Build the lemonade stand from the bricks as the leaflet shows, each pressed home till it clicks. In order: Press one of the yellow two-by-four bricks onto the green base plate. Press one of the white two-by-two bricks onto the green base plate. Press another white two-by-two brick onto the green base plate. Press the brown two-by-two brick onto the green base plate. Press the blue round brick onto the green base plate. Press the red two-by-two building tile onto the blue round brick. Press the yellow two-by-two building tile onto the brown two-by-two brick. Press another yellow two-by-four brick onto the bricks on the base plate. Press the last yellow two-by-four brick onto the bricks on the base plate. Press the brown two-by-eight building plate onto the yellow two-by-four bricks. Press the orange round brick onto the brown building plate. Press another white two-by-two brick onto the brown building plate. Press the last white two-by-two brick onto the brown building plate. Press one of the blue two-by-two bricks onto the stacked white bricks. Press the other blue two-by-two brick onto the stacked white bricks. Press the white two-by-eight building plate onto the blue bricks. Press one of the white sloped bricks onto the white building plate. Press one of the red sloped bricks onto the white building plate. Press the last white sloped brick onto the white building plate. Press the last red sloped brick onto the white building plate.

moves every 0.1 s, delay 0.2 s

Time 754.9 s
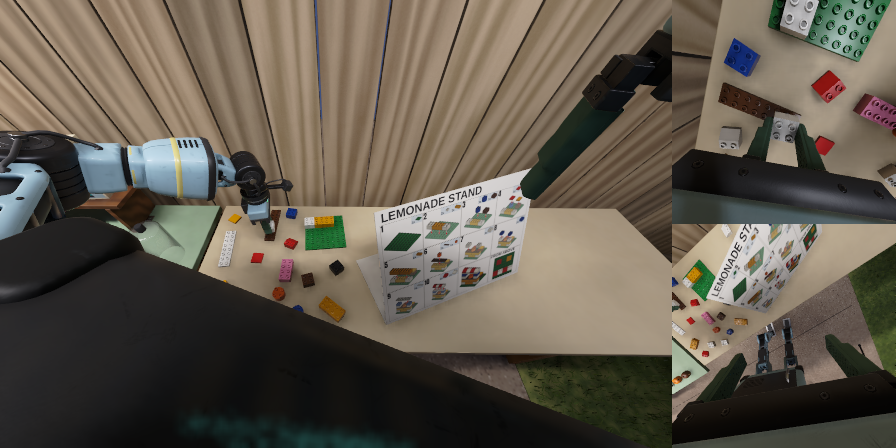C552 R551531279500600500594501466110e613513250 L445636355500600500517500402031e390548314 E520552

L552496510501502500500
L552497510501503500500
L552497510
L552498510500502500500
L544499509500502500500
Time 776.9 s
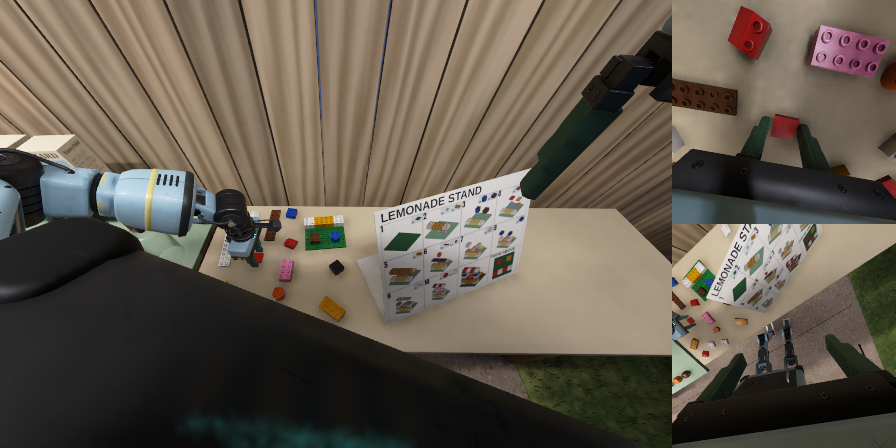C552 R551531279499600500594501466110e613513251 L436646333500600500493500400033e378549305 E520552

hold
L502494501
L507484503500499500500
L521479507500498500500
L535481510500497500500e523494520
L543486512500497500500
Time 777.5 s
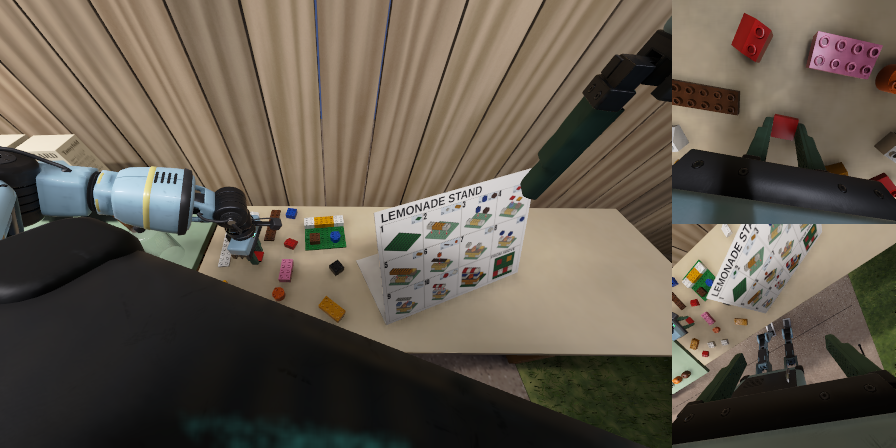C552 R551530279499600500594501466110e613513250 L437643333500600500494500400031e378549305 E520552

L546490513500497500500
L547494513500497500500
L546496513500497500500
L547496514500497500500
L547497513500497500500e543501516
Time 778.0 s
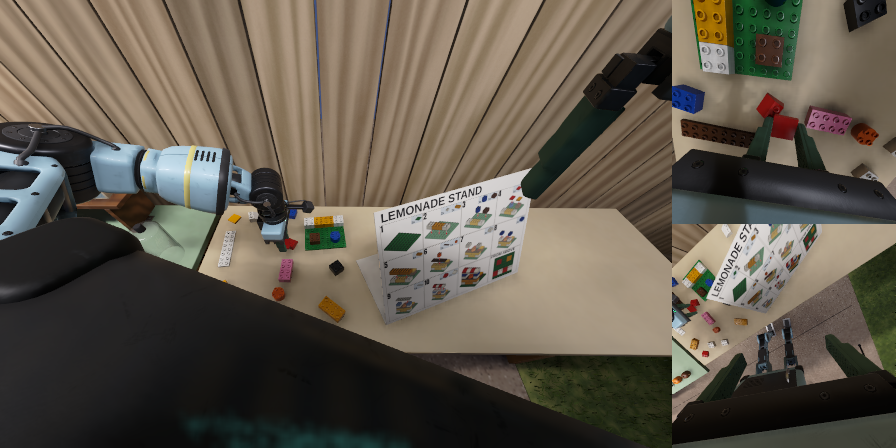C552 R551530279500600500594501466110e613513250 L460636339500600500499500400031e395548317 E520552

L546498513501497499500e543501513
L544498513501497499500
L537499510500497500500
L529501508500497500500
L519505505
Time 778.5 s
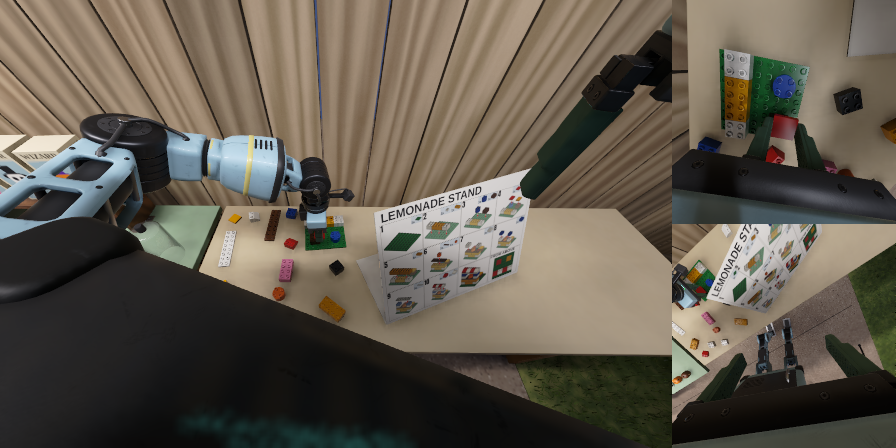C552 R551531279500600500594501466110e613513251 L485635347500600500505500400031e418550325 E520552

L511508503
L505506502
hold
hold
L500500500500499500500
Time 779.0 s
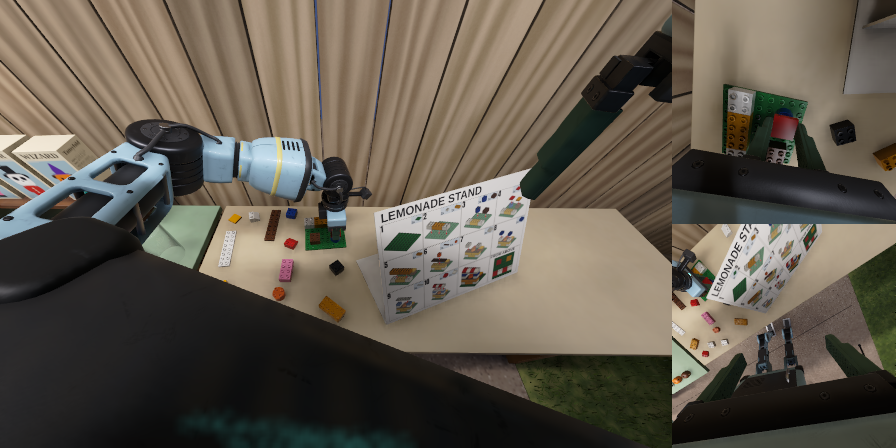C552 R551531279499600500594501466110e613513250 L495637350500600500508500400031e428553326 E520552

hold
L500500500500500500500
hold
L499502500
L499504500
L500504500
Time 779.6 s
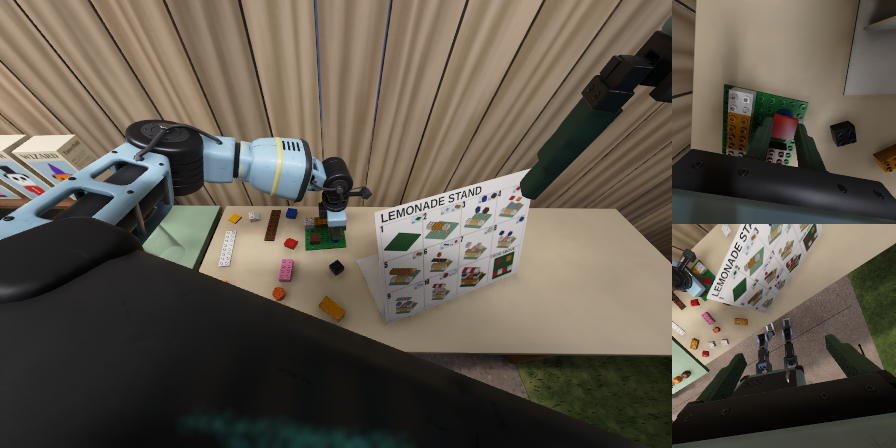C552 R551531279499600500594501466110e613513251 L495637350500600500509500400031e428553326 E520552

L501503500
L500503500
L500503500
L500504500
L500506500
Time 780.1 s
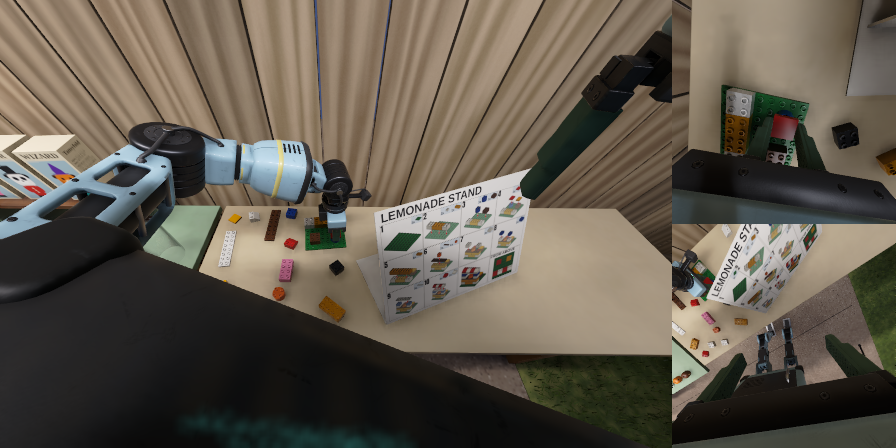C552 R551531279499600500594501466110e613513250 L495639350500600500509500400031e428554326 E520552

L500507500
L500509500
L500508500
hold
L500502500
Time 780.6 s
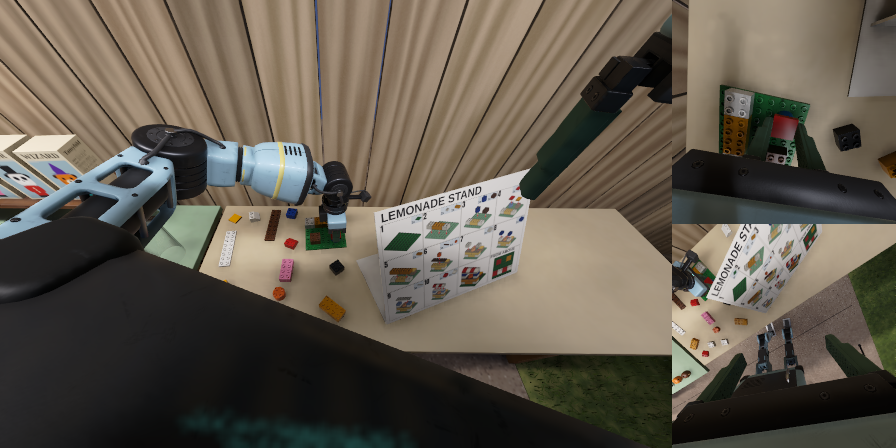C552 R551531279499600500594501466110e613513251 L495640350500600500509500400031e429554326 E520552

L500497500
L500496500
L500496500
hold
hold
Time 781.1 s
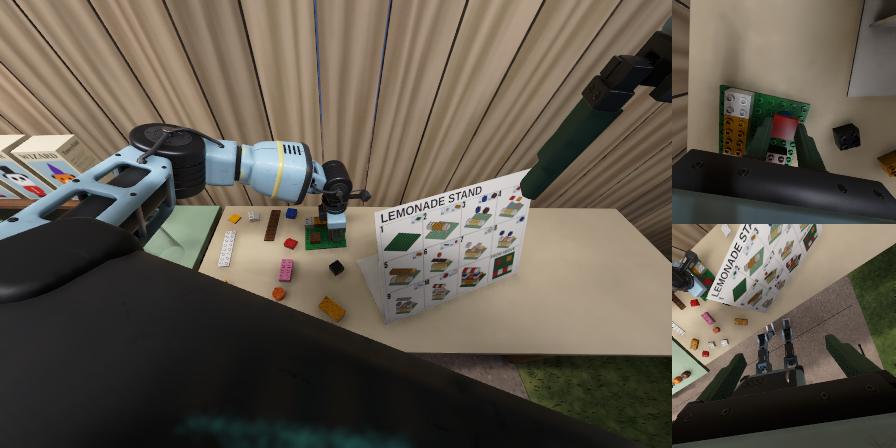C552 R551531279499600500594501466110e613513250 L495639350500600500509500400031e428554326 E520552

hold
L500502500
L500504500500500500512
hold
hold
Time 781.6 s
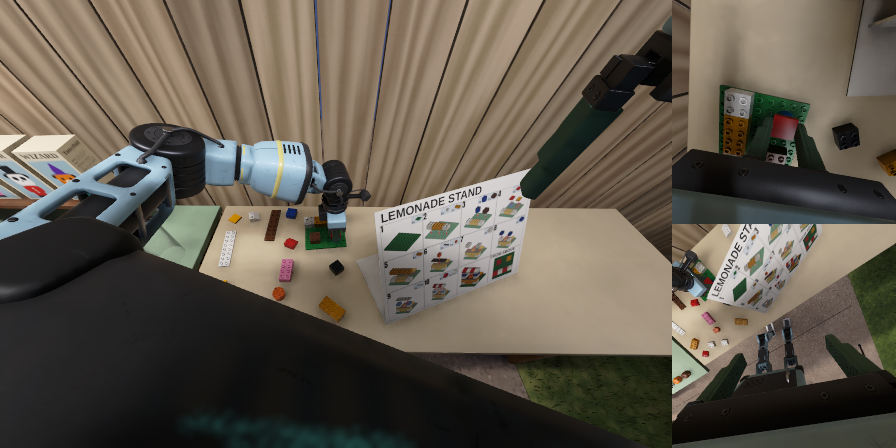C552 R551531279499600500594501466110e613513250 L495639350500600500509500400031e428554326 E520552

L499501500
L498499500500500500507
L493490501500501500500
L485482504500503500500
L470486508500505500500
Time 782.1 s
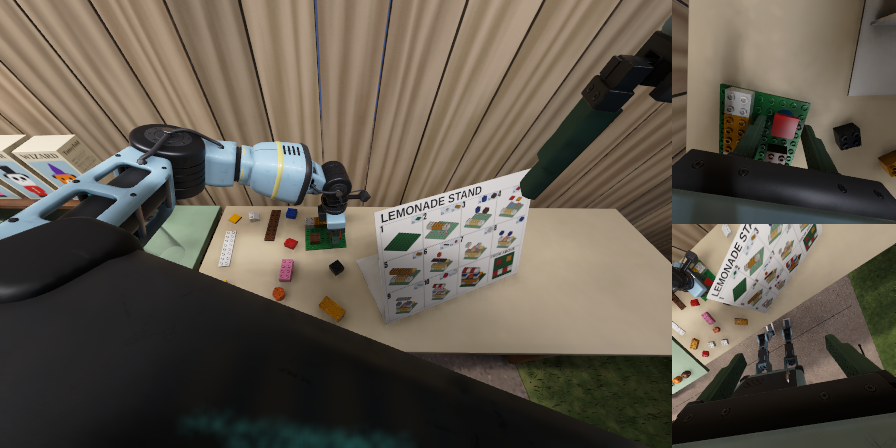C552 R551531279499600500594501466110e613513250 L494640350500600500509500400050e428554326 E520552

L456496511500507500500
L449501512500509500500e462493493
L448501513500509500500
L449501513500509500500
L448502513500509501500
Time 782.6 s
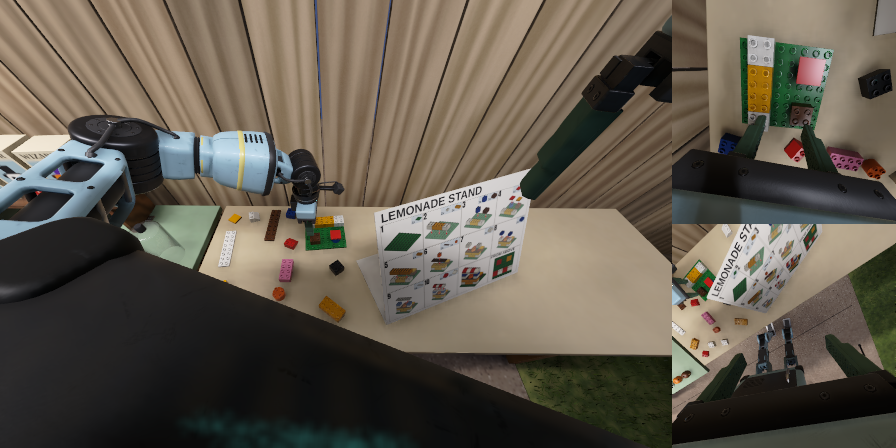C552 R551531279499600500594501466110e613513250 L476635354500600501498501400050e412549324 E520552

L447502513500509501500
L447502513500508500500
L448501513500508500500
L449501513500509500500e477496487
L449501513500509500500
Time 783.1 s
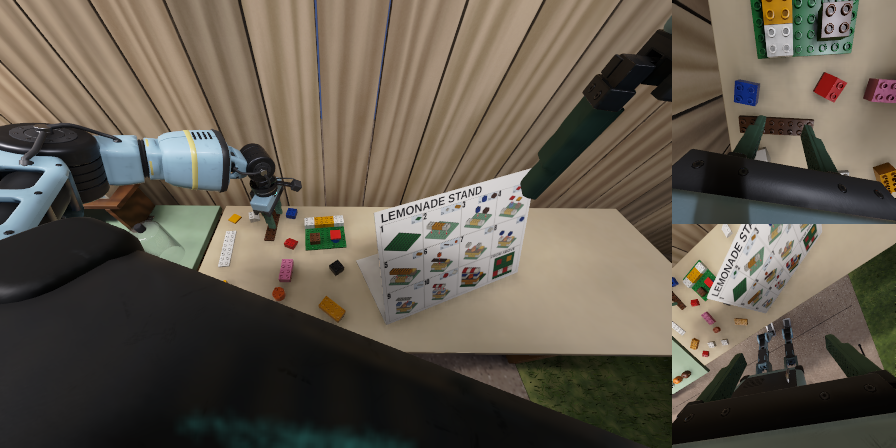C552 R551531279499600500594501466110e613513250 L445636362500600501480501402050e394548317 E520552

L449501513500509500500
L451501513500509500500
L456501511500508501500
L464501509500508501500
L475500506500508500500
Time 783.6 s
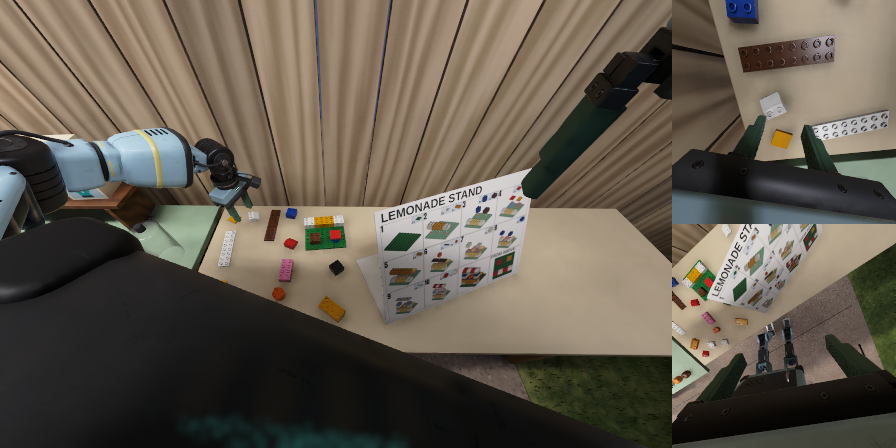C552 R551530279499600500594501466110e613513250 L417636368500600500463500407050e383547309 E520552

L487500503500505500500
hold
hold
hold
hold
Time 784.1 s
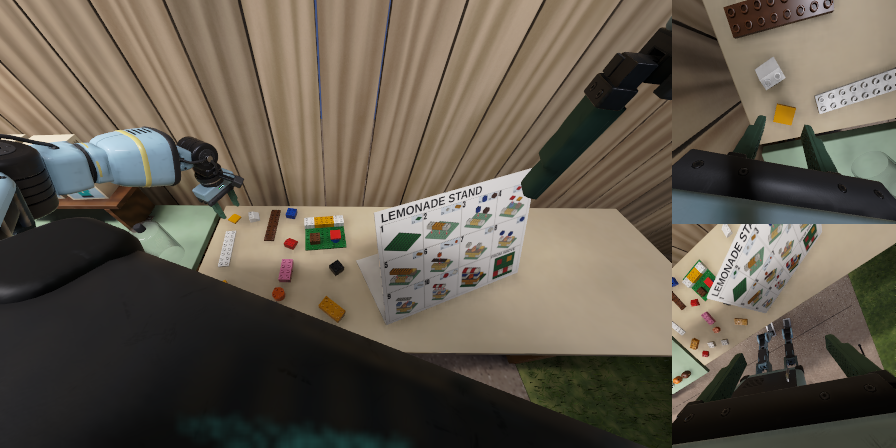C552 R551530279499600500594501466110e613513250 L408636371500600500455500411050e380548307 E520552

L500512500
L500523500
L500524500
L500517501
L501510500
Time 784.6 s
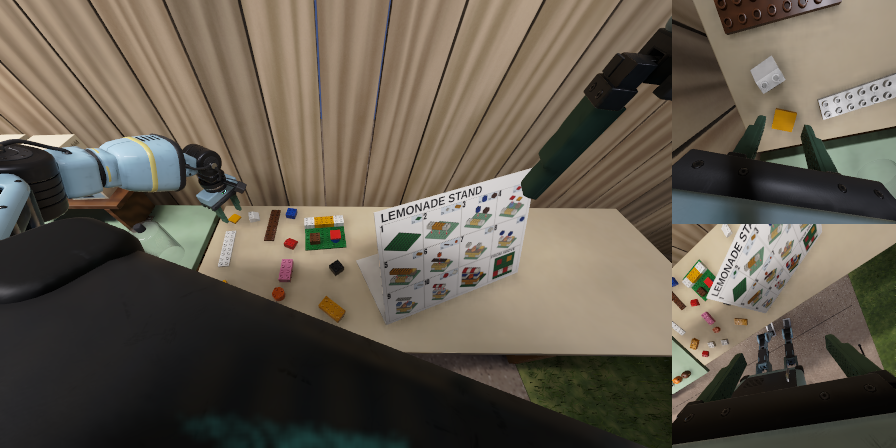C552 R551530279499600500594501466110e613513250 L408642371499600500455500411050e382550308 E520552

L500505500
hold
L500502500
L500502500500500500460
L500502499500500500460
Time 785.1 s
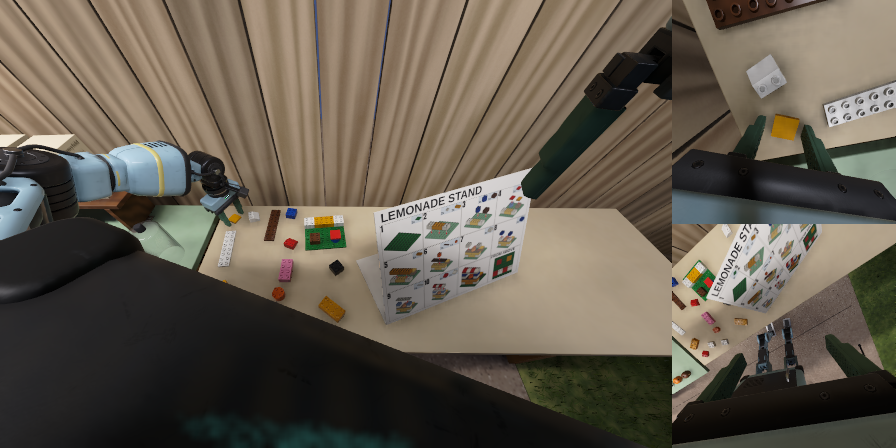C552 R551530279499600500594501466110e613513251 L408646371500600500455500411050e383552309 E520552

L500502500500500500460
L500502500500500500469
hold
hold
L502491499500499500500e498492500
L506480498500498500500
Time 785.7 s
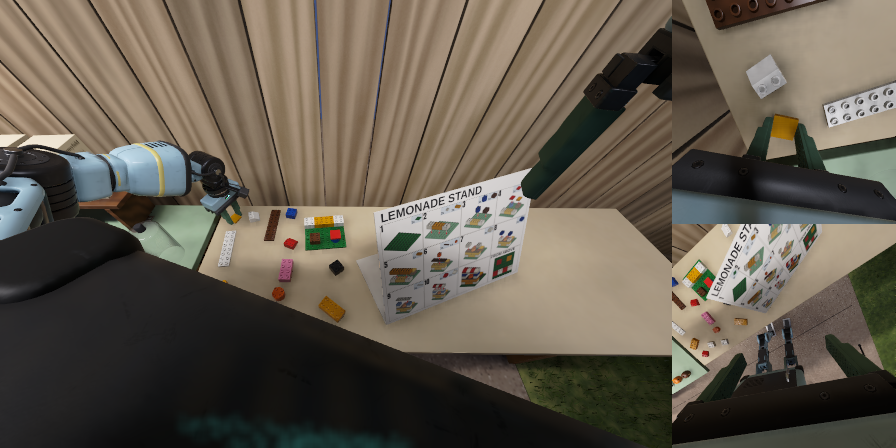C552 R551530279499600500594501466110e613513251 L408646371499600500455500411031e383553309 E520552

L520476494500495500500
L534481488500492500500
L544488487500490500500
L547495486499490500500
L548498485499491500500
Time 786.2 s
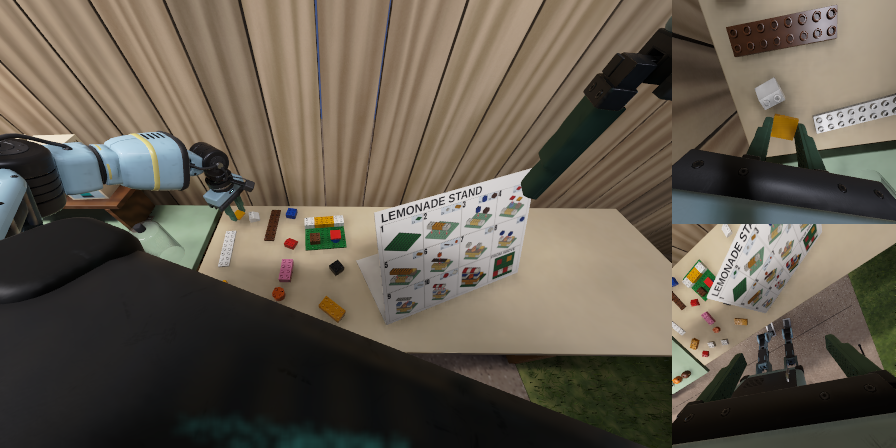C552 R551530279499600500594501466110e613513251 L417638368499600501462500408031e382548309 E520552

L547498484500491500500e517498512
L547498484500490499500e518497512
L547497484500490499500
L548497484500490500500
L548498485500491500500
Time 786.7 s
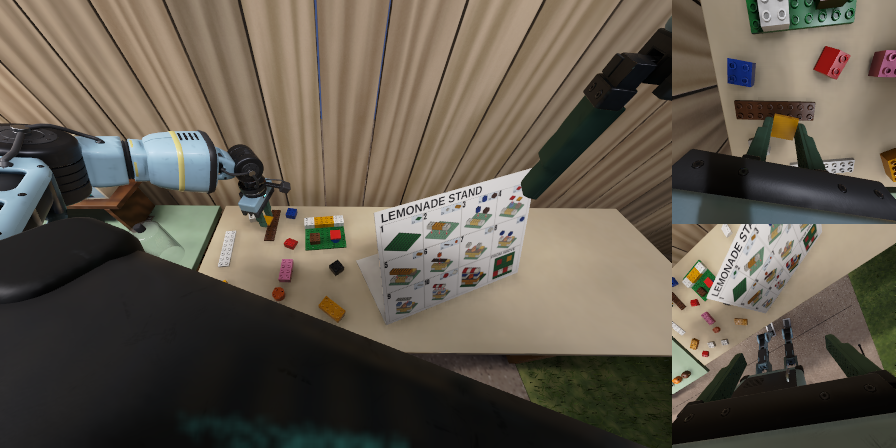C552 R551530279500600500594501466110e613513250 L443636360500600500480500402031e390547315 E520552

L547498485500491500500
L545498485500490500500
L539499487500490500500
L531501490500491500500e523501507
L520505493500493499500e517501505
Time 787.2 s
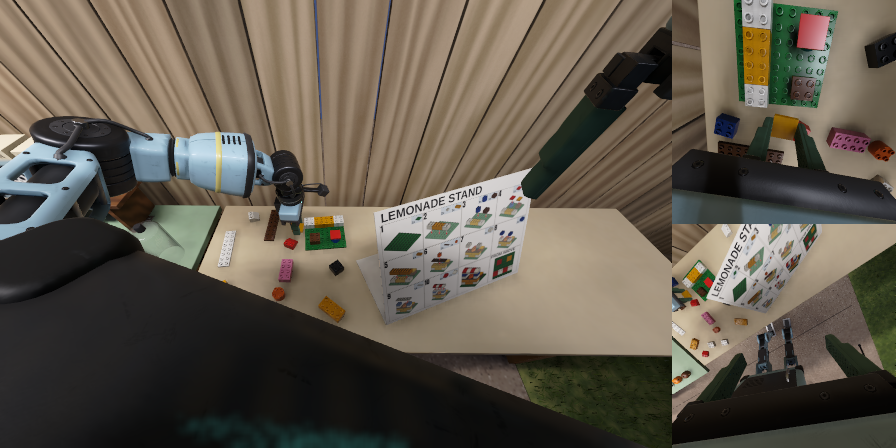C552 R551530279500600500594501466110e613512250 L466634352500600500496500400031e405549322 E520552

L511508496500496499500
L505507498
hold
L500500500
hold
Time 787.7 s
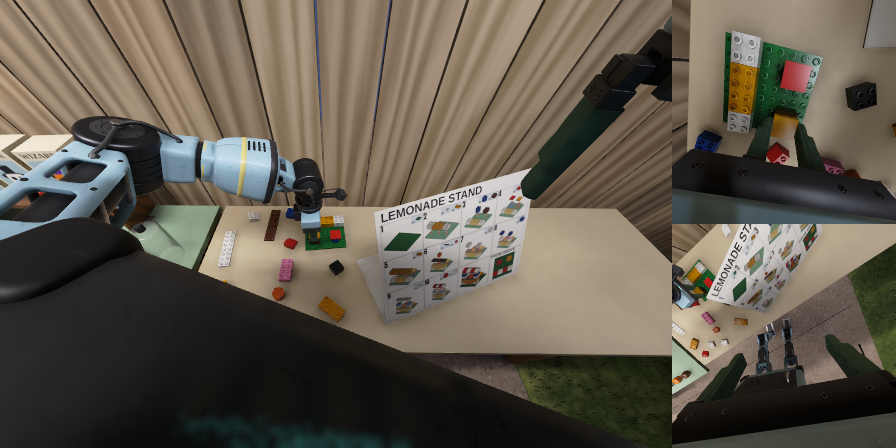C552 R551530279499600500594501466110e613513250 L479637348500600500509500400031e413550324 E520552

L499501500
L499502500
L500504500500499501500
L500504500
L500503500
L500502500
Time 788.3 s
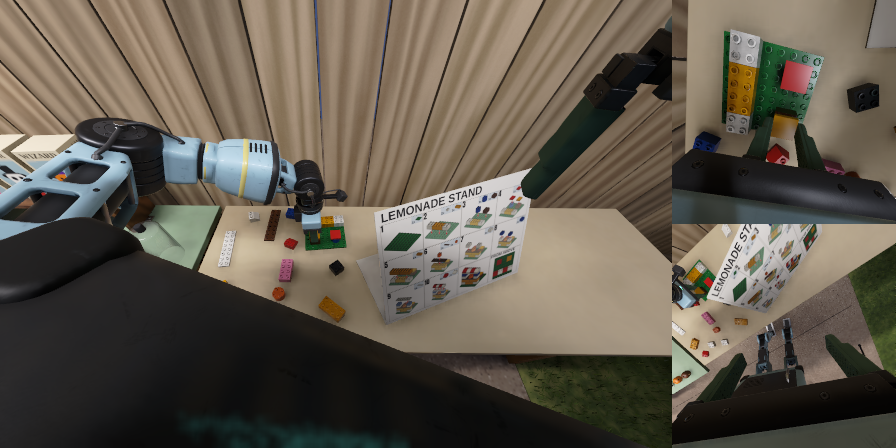C552 R551530279499600500594501466110e613513250 L479638348500600500509500400031e413551324 E520552

L500503500
L500504500
L500505500
L500508500
L500509500
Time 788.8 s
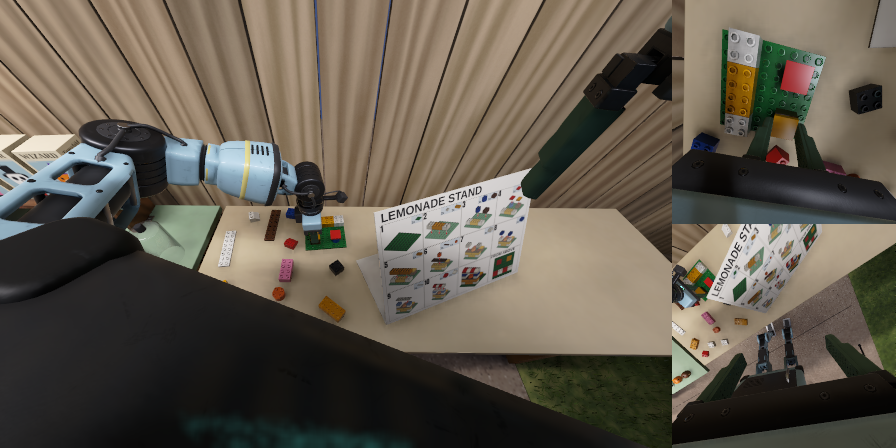C552 R551530279499600500594501466110e613513251 L479639348500600500509500400031e414551324 E520552

L500508500
hold
L500502500
L500497500
L500496500
L500496500
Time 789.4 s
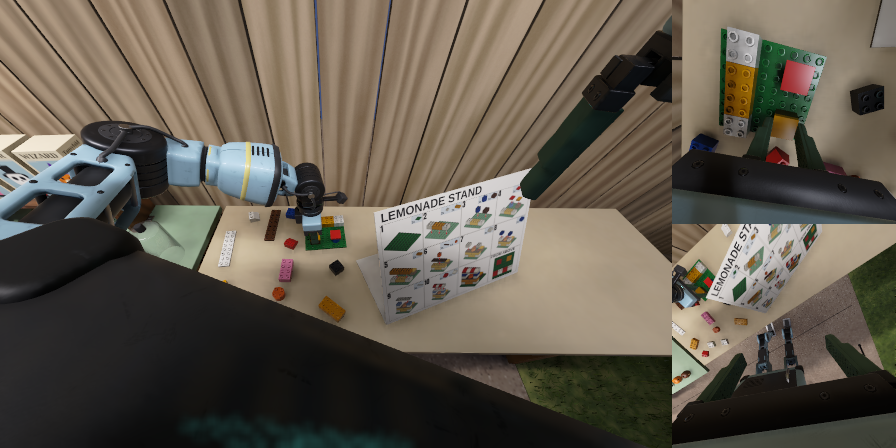C552 R551531279499600500594501466110e613513250 L479640348500600500509500400031e414552324 E520552

hold
hold
hold
L500502500
L500504500500500500512
L500504500
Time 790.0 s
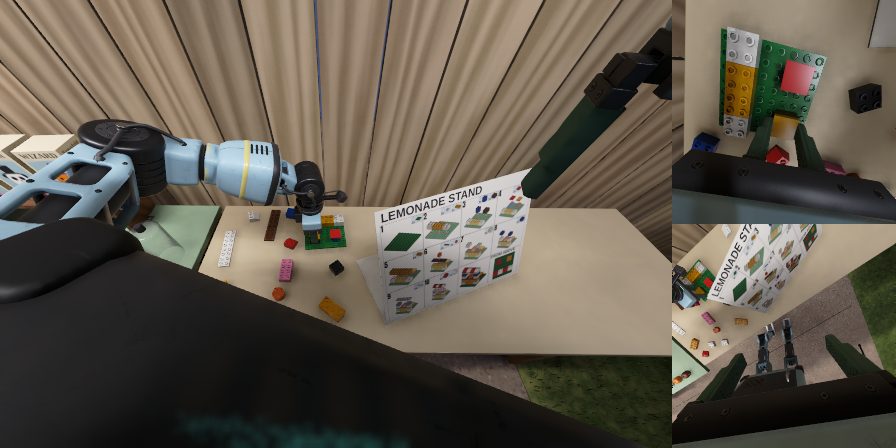C552 R551530279499600500594501466110e613513250 L479639348500600500509500400031e414551324 E520552

hold
hold
L500498499500501500507
L500490495500502500500
L500482488500504500500
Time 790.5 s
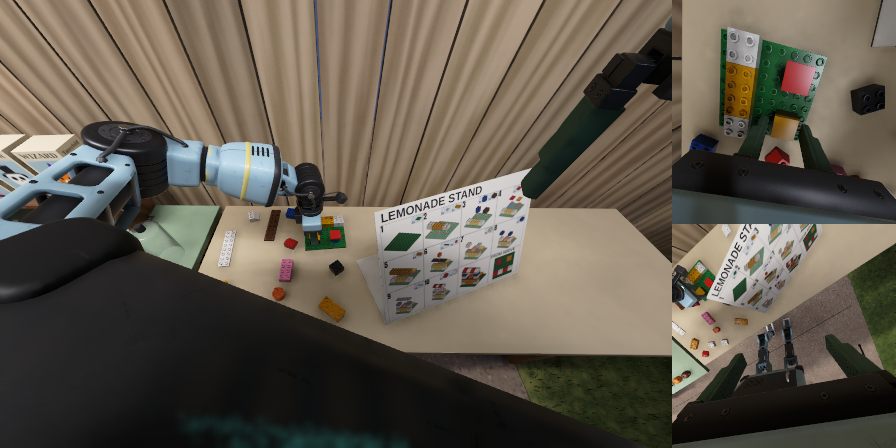C552 R551530279499600500594501466110e613513250 L479640348499600500509500400049e414552324 E520552

L501486475500509500500
L504495463500513500500
L506501456500515500500
L509502454500516500500e504500501
L511502454499516500500e510500503
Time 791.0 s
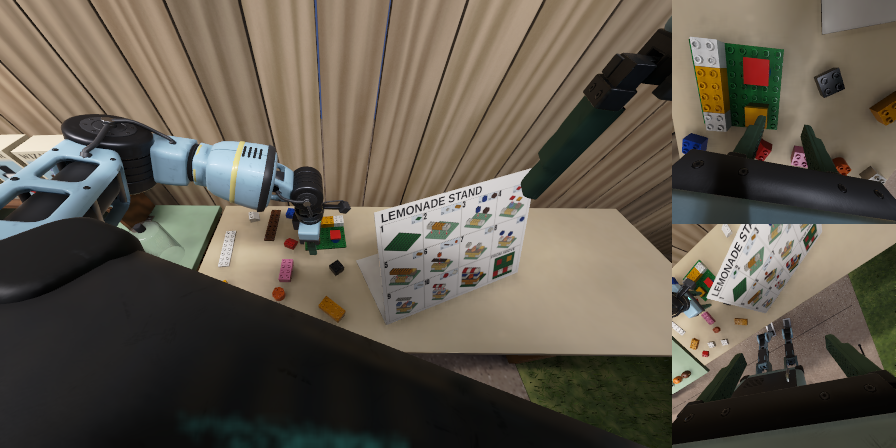C552 R551530279499600500594501466110e613513250 L480635335500600501493501400050e411549324 E520552

L512502455499515500500
L512502454500515500500
L512501455500515500500
L513502459499516500500
L514502465499516500500
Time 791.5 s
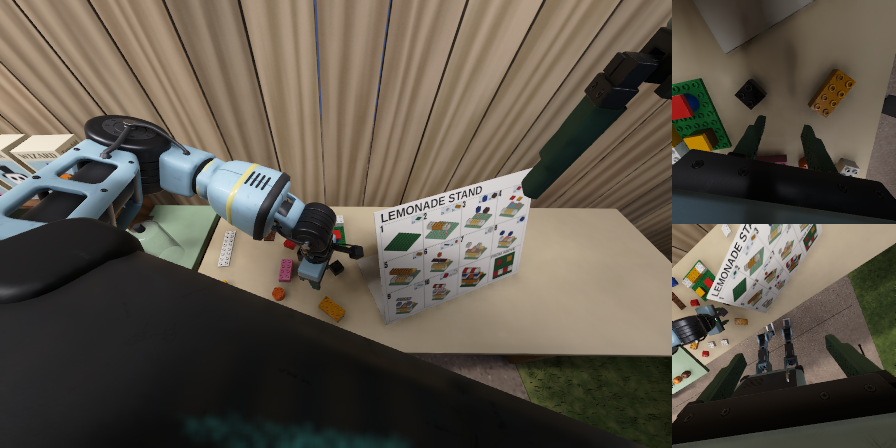C552 R551530279499600500594501466110e613513250 L486635310500600501464501407050e416550325 E520552

L512501474500515500500
L510501481500514500500e519499502
L506501490500509500500
L502500497
hold
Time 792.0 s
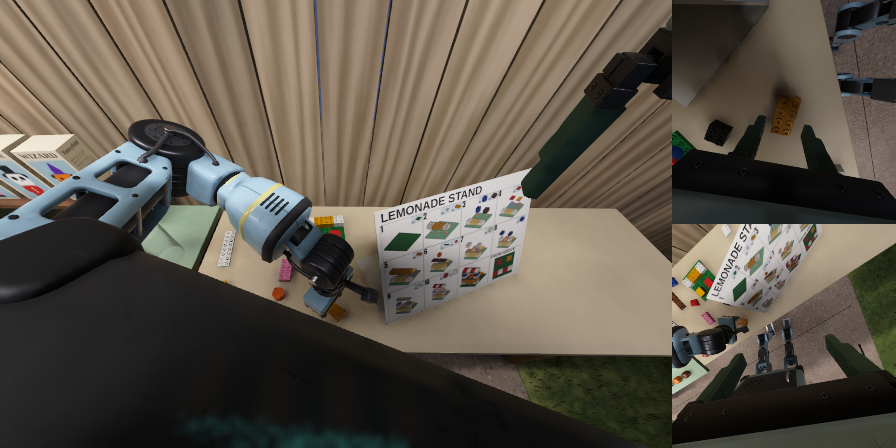C552 R551530279499600500594501466110e613513250 L492636295500600500441501419050e428553326 E520552

hold
L500509500
L500518501
L500519500
L500514500
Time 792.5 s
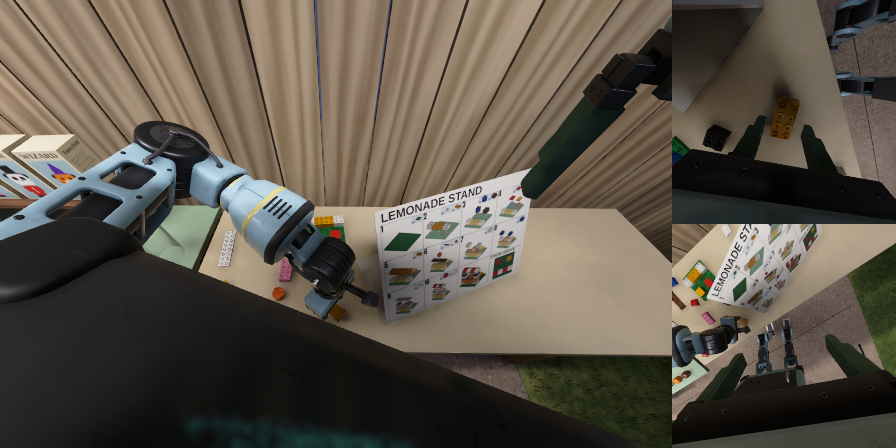C552 R551530279499600500594501466110e613513250 L493639294500600500439500421050e429553326 E520552

L500508500
hold
hold
L500500500500500500460
L500500500500500500460
L500500500500500500460
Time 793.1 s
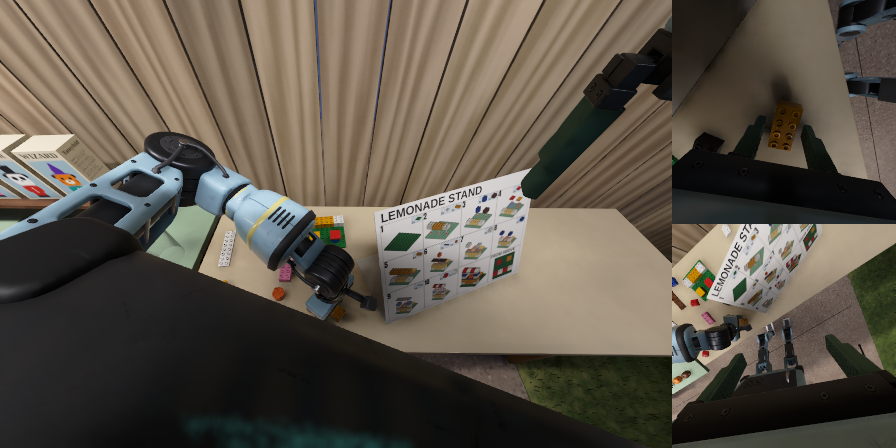C552 R551530279499600500594501466110e613513250 L493644295500600500439500421050e430558325 E520552

L500500500500500500465
hold
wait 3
L499489504499499500500
L496479511499497500500
L490480527500492500500
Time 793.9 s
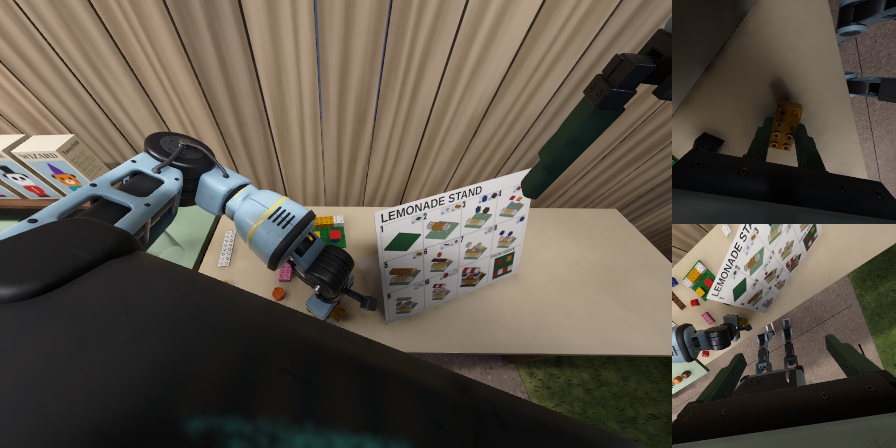C552 R551530279499600500594501466110e613513250 L493644295500600500439500420031e430558325 E520552

L485487541500487500500
L484491549500485500500e472486497
L485492552500485500500e477487497
L486493552500485500500e482491497
L487495553501485500500e487494498
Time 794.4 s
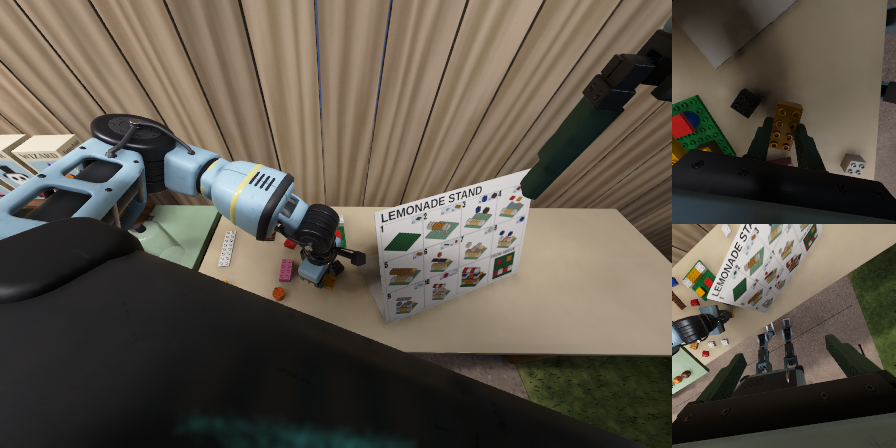C552 R551531279499600500594501466110e613513250 L486635314500600500457500410031e418550325 E520552

L488496554501486500500
L489497552500486500500
L489497553500485500500
L490498552501485500500
L494500545501485500500
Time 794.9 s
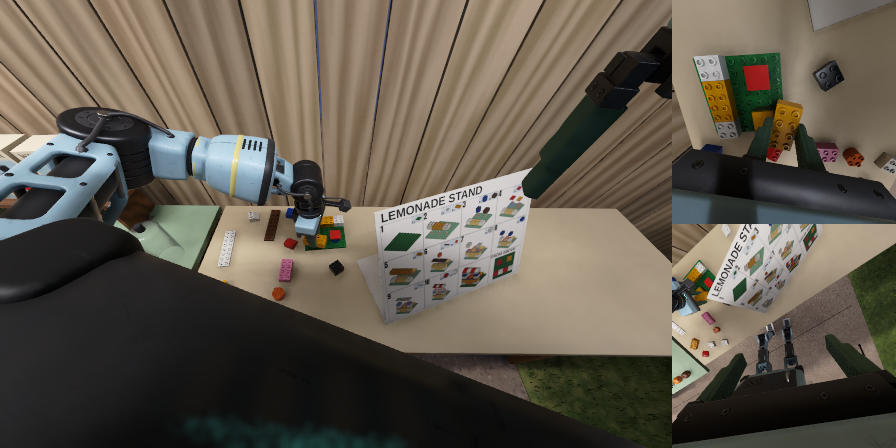C552 R551530279499600500594501466110e613512250 L479632343500600500483500401031e411547324 E520552

L498502536501486501500
L500505525501489501500
L501508515500493500500
L500507506
L500503501501499500500
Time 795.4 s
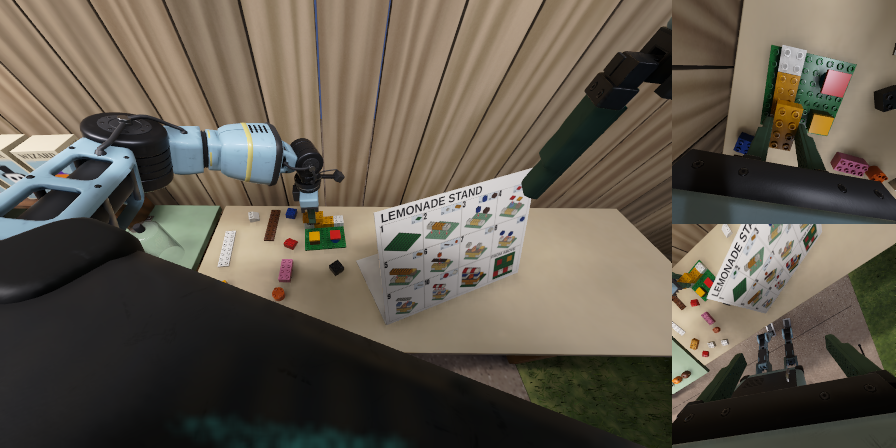C552 R551530279499600500594501466110e613512250 L477634363500600500508500400031e416549325 E520552

hold
L500500500500500500500
L500500500
hold
L500502500
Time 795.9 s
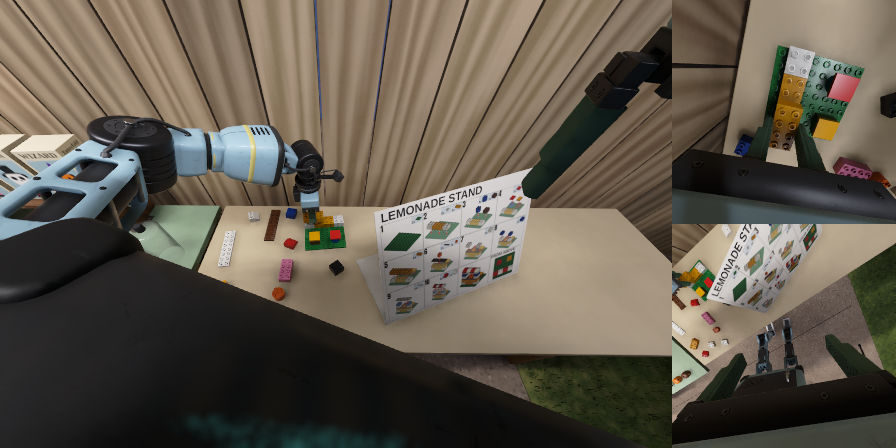C552 R551530279499600500594501466110e613512250 L477635364500600500510500400031e417550325 E520552

L500503500
L500503500
L500503500
L500503500
L500503500
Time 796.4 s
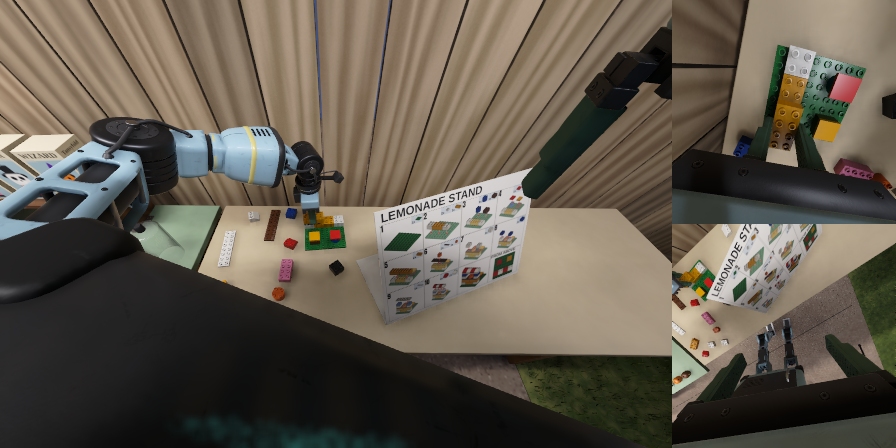C552 R551530279499600500594501466110e613512250 L477636364500600500510500400031e418551325 E520552

L500505500
L500507500
L500508500
L500509500
L500507500
